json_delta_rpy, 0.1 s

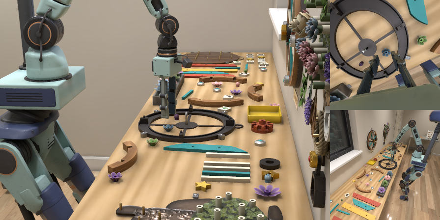R 403 88 873, -1 0 -100, -29 -96 0, 44. Base. Camera 650 -1540 1368, -15 95 -29, 99 15 -3

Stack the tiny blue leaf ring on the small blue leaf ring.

{"arm": {"position": {"x": 0.2, "y": -0.3, "z": -1.5}}}
